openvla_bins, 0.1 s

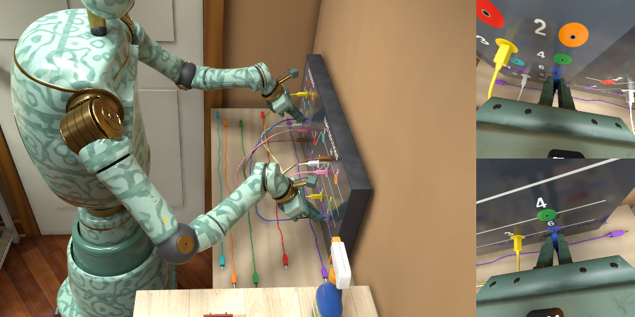R 215 158 1276, 68 52 51, 4 67 -74, 11. L 200 -137 1498, 67 53 52, 6 66 -75, 11. Base. Camera 1026, 4 -75 -66

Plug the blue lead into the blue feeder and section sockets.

128 128 128 128 128 128 0 128 128 128 128 128 128 0 128 128 128
